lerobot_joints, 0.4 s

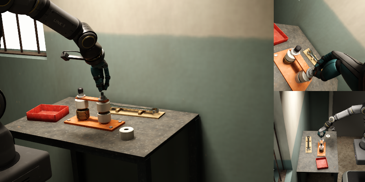R joints 23 9 11 116 29 23 -45, 502 -43 933, 0 0 -100, 99 16 0, 8, tips 12 30 104, 19 50 105, 4 51 105. Torso joints 493. Base. Camera -609 -860 1319, 82 50 -28, 51 -86 -6
{"j1.pos": 22.6, "j2.pos": 8.5, "j3.pos": 11.1, "j4.pos": 116.0, "j5.pos": 28.8, "j6.pos": 23.1, "j7.pos": -44.7, "grip.pos": 10, "thumb_x.pos": 11.7, "thumb_y.pos": 29.5, "thumb_z.pos": 104.1, "index_x.pos": 19.4, "index_y.pos": 49.9, "index_z.pos": 104.8, "middle_x.pos": 4.1, "middle_y.pos": 50.9, "middle_z.pos": 105.3, "t1.pos": 493.5, "forward.pos": 0.0, "left.pos": 0.0, "turn_left.pos": 0.0}

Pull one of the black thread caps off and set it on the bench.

{"j1.pos": 28.9, "j2.pos": 6.1, "j3.pos": 13.1, "j4.pos": 118.0, "j5.pos": 39.9, "j6.pos": 30.8, "j7.pos": -66.2, "grip.pos": 0, "thumb_x.pos": 13.2, "thumb_y.pos": 40.5, "thumb_z.pos": 100.1, "index_x.pos": 18.5, "index_y.pos": 44.9, "index_z.pos": 103.8, "middle_x.pos": 5.3, "middle_y.pos": 44.8, "middle_z.pos": 102.4, "t1.pos": 493.5, "forward.pos": -0.1, "left.pos": 0.0, "turn_left.pos": 0.0}
